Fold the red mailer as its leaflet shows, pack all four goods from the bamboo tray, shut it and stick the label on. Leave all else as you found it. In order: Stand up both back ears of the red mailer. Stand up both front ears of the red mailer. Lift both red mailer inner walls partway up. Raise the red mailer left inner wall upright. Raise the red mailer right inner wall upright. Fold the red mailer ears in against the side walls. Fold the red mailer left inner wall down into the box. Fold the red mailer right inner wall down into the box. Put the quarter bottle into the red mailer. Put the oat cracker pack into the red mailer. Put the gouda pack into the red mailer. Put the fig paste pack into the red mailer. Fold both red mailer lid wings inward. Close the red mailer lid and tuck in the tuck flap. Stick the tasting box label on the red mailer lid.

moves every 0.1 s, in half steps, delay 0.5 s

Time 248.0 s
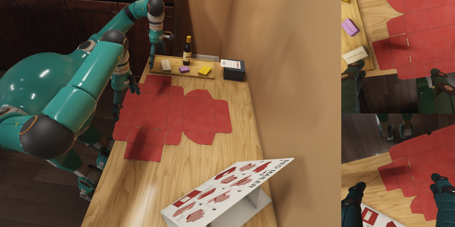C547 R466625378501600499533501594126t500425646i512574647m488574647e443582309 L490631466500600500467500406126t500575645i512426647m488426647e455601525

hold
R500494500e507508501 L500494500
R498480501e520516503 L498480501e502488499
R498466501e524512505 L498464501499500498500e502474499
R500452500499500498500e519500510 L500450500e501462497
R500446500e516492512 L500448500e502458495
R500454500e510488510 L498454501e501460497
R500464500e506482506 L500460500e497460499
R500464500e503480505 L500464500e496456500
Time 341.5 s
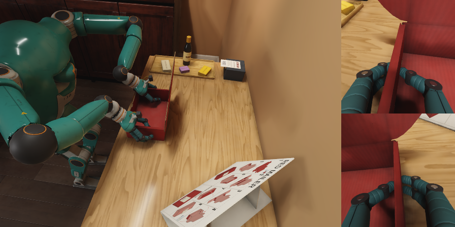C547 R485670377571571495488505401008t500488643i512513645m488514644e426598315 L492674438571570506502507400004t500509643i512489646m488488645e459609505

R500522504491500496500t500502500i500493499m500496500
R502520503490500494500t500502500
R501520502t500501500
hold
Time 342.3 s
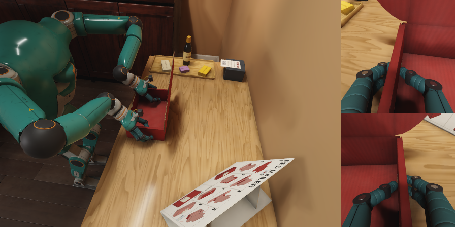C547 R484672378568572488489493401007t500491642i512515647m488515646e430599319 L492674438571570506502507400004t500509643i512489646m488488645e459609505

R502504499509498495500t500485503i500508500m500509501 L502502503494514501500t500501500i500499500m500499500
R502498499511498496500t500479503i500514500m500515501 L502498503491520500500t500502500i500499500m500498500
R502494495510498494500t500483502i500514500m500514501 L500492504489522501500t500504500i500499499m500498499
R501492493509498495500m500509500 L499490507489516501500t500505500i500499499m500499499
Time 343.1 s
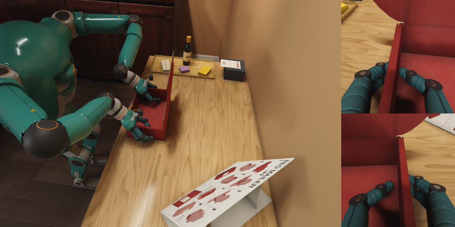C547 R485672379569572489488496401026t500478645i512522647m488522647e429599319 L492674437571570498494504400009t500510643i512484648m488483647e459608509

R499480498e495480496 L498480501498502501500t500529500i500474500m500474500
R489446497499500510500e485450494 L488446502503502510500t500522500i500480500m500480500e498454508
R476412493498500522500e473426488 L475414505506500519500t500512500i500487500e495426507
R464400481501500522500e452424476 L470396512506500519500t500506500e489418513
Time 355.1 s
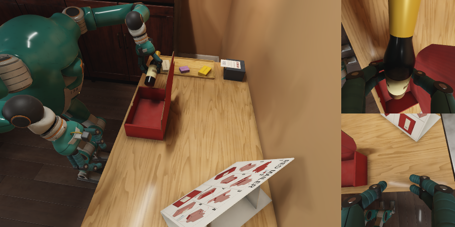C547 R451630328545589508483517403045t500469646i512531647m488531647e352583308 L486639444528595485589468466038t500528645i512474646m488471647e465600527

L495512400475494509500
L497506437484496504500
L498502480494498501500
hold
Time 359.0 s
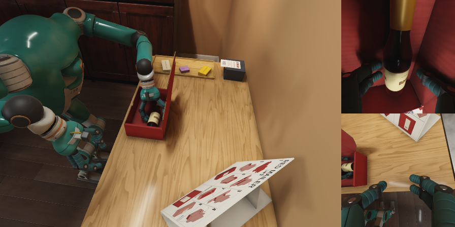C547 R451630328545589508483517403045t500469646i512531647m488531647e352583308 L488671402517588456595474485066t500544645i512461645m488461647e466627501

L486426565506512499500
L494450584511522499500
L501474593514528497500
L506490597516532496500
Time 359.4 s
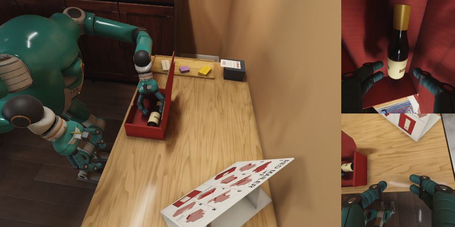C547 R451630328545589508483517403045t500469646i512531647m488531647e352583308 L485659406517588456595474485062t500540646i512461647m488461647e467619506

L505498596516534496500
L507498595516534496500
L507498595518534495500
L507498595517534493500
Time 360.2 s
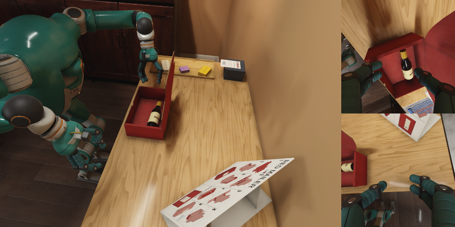C547 R451630328545589508483518403045t500469646i512531647m488531647e352583308 L484644440509594466583474451063t500541646i512461647m488460647e463610531

L521510603515534494500e462480551
L524516605515532494500e459480550
L527518602515530494500
L529518603516530496500
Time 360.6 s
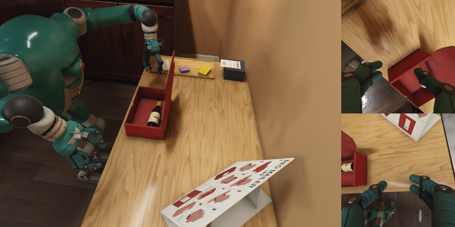C547 R451630328545589508483517403045t500469646i512531647m488531647e352583308 L486644461506597476567478429063t500541646i512461647m488460647e457606543

L529520603516528496500
L529520603515528494500
L529520603513530495500
L530520600513530495500
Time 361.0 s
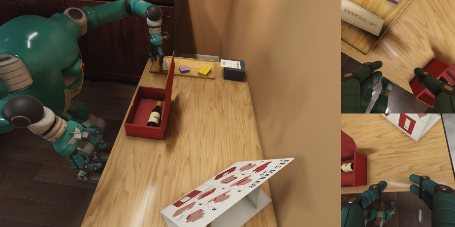C547 R451630328545589508483517403045t500469646i512531647m488531647e352584308 L490646484505599485547484413063t500541646i512461647m488460647e448602555

L523516579511522496500
L510508538
hold
L502500499
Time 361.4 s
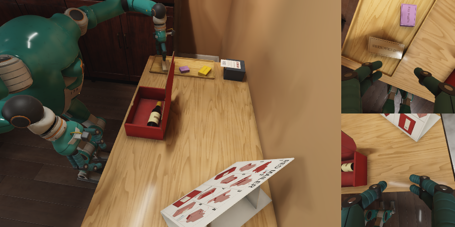C547 R451630328545589508483517403045t500469646i512531647m488531647e352584308 L496651506506600495526493404063t500541646i512461647m488460647e441600563

hold
hold
L501534477t500508500i500491500m500492500
L504568457500496500500t500517500i500483500m500484500
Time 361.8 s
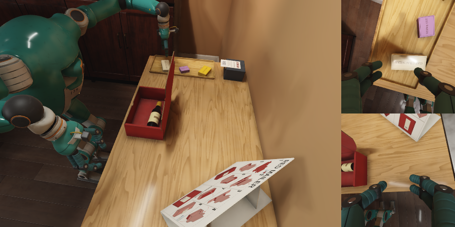C547 R451630328545589508483517403045t500469646i512531647m488531647e352584308 L501654522508600501511500401063t500541646i512461647m488460647e436599566

L505576460t500524500i500477500m500478500
L504560479t500526499i500473499m500476500
L499540498t500519499i500482499m500485500
L497522511t500508500i500489499m500489499
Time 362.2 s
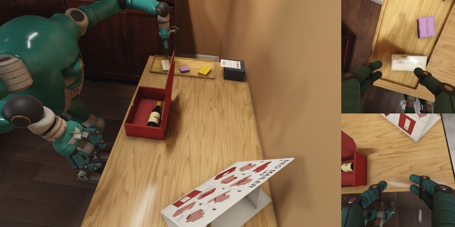C547 R451630328545589508483517403045t500469646i512531647m488531647e352584308 L501654522508600501511500401063t500541646i512461647m488460647e436599566

L496508523t500505499m500494499
L496504525
L496502525
L496506523t500499500
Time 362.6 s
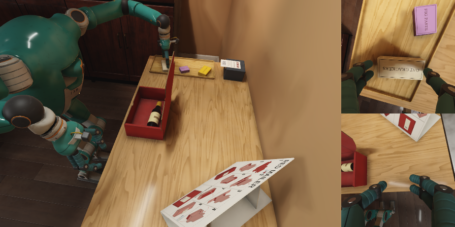C547 R451630328545589508483517403045t500469646i512531647m488531647e352584308 L502668515508600501513500401110t500565646i512437648m488438648e440606563

L499514514
L501520506
L501516502
hold
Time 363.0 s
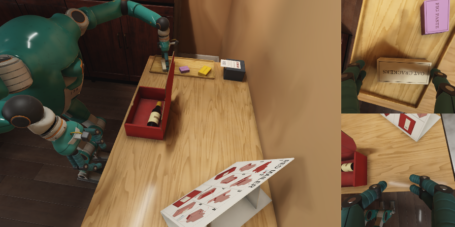C547 R451630328545589508483517403045t500469646i512531647m488531647e352584308 L501671519508600501513500401126t500576645i512426646m488426646e438606565

L499500498
hold
hold
hold
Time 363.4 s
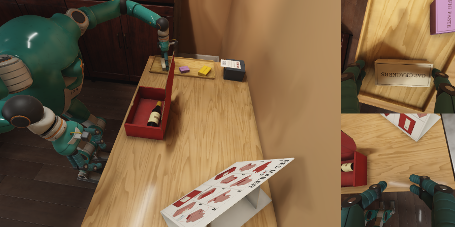C547 R451630328545589508483517403045t500469646i512531647m488531647e352584308 L501673522508600501513500401126t500575645i512426646m488426646e436607566

Lt500494500i500505500m500506500
hold
Lt500495500i500505500m500505500
Lt500496500i500504500m500505500
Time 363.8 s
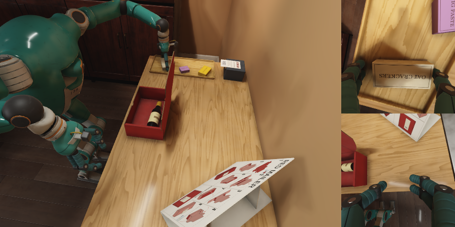C547 R451630328545589508483517403045t500469646i512531647m488531647e352584308 L501674522508600501513500401126t500575645i512426647m488426646e436607566

Li500505500m500505500
Lt500497500i500504500m500505500
Lt500497500i500504500m500505500
Lt500497500i500504500m500505500
Lt500497500i500504500m500505500
Lt500501500i500504500m500499500
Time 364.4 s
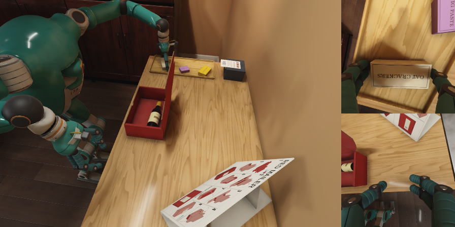C547 R451630328545589508483517403045t500469646i512531647m488531647e352584308 L501674522508600501513500401118t500568645i512433647m488433647e436607566

Lt500500501i500499500m500501500
Lt500495501i500502500m500504500
Lt500490502i500505501m500507501
Lt500488501i500508501m500509501
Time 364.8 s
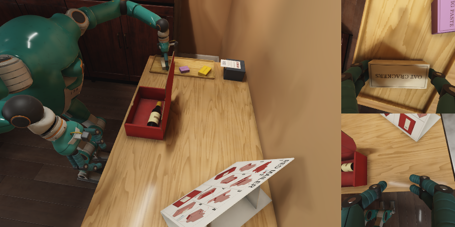C547 R451630328545589508483517403045t500469646i512531647m488531647e352584308 L501674522508600501513500401108t500564645i512439647m488440647e436607566

hold
Lt500489501i500509501m500511501
Li500509501
Li500509501
hold
L500474496e500482500
L497432490
L491414468502502499500
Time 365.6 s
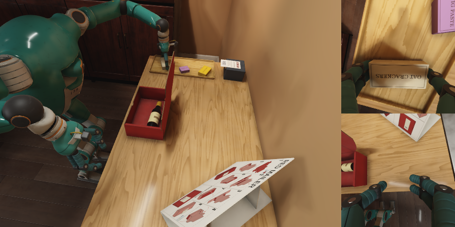C547 R451630328545589508483517403045t500469646i512531647m488531647e352584308 L501674522508600501513500401103t500561646i512441647m488442646e436607566

L482434430500508500500
L476458403500512500500
L476466395500512500500
L475468393500510500500
L473470394500510500500
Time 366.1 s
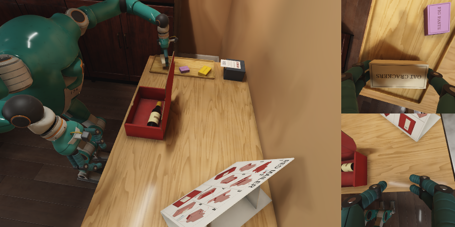C547 R451630328545589508483517403045t500469646i512531647m488531647e352584308 L500665520509600501513500401102t500561646i512441647m488442647e436603566

L473472394500512500500
L476474395498512501500
L476478395499510503500
L475484393501510502500e548498418
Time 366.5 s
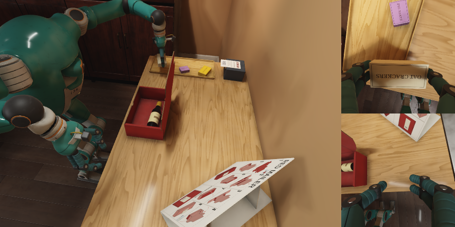C547 R451630328545589508483517403045t500469646i512531647m488531647e352584308 L495655500509600501505500400102t500561646i512442647m488442647e443603560

L476490390500508500500e544484414
L477496389497506499500e537480413
L479500388498506501500e533488406
L479502393500506500500
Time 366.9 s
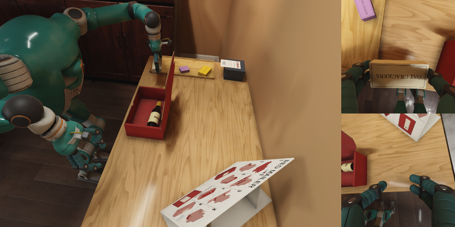C547 R451630328545589508483517403045t500469646i512531647m488531647e352584308 L490649477509600500497500400102t500561646i512442647m488442647e455606547

L479506388500506500500
L480504390497506499500
L477504389
L477504389499504498500
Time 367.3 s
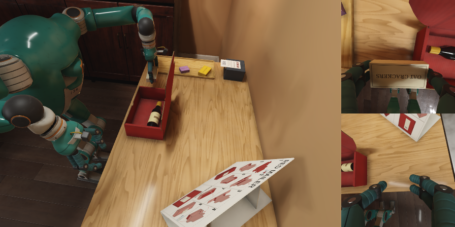C547 R451630328545589508483517403045t500469646i512531647m488531647e352584308 L484648450509600499491500400102t500561646i512442647m488442647e466603523

L482504414500504500500
L492502461
L501500493
hold
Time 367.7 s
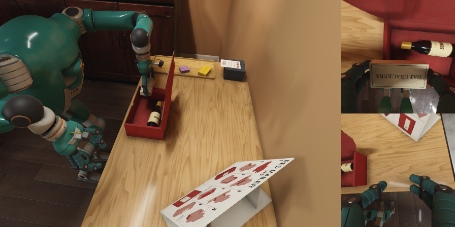C547 R451630328545589508483517403045t500469646i512531647m488531647e352584308 L479649426508600499487500401102t500561646i512442647m488442647e469603501

hold
hold
L500540500
L500582500
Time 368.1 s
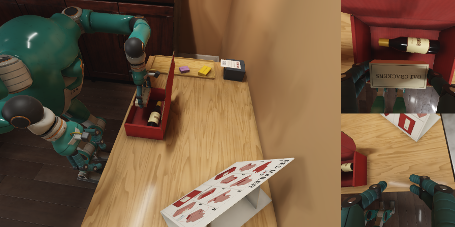C547 R451630327545589508483517403045t500469646i512531647m488531647e352584308 L477649415508600499485500401102t500561646i512442647m488442647e468603489

L500602500
L500594500
L500574500
L500546500
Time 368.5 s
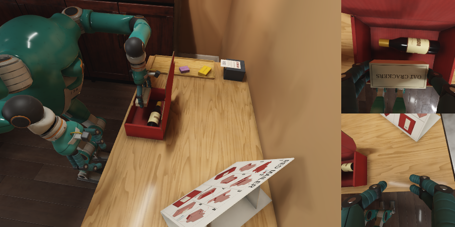C547 R451630328545589508483517403045t500469646i512531647m488531647e352584308 L477650415509600498485500401102t500561646i512442647m488442647e469603490

L500520500
hold
hold
L500502500t500493501i500506501m500507501
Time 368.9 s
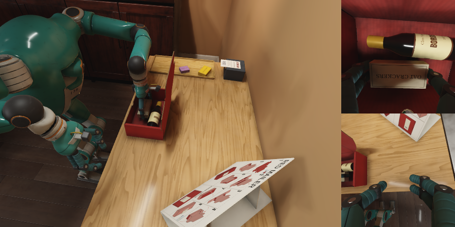C547 R451630328545589508483517403045t500469646i512531647m488531647e352584308 L477670415508600499485500401102t500561646i512442647m488442647e468613491

Lt500498500i500502500m500502500
Lt500501500i500499500m500499500
Lt500502500i500498500m500498500
Lt500503500i500497500m500497500
Lt500503500i500496500m500496500
Lt500507501i500489500m500488500
Lm500490500
Lt500505500m500493500
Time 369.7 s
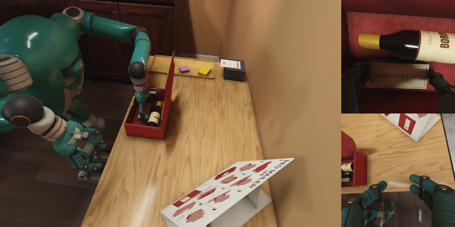C547 R451630328545589508483517403045t500469646i512531647m488531647e352584308 L477674415508600499485500401106t500563645i512440647m488441646e467616491

hold
hold
Lt500501500
hold
hold
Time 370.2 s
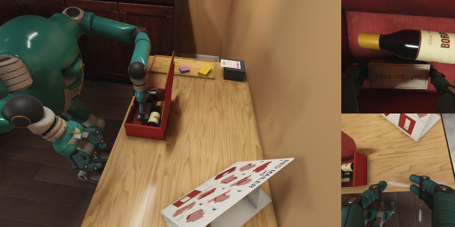C547 R451630328545589508483517403045t500469646i512531647m488531647e352584308 L477675415508600499485500401124t500571646i512430647m488430646e467617491

L500498500
L500490500
L500476500
L500442500
L500410500
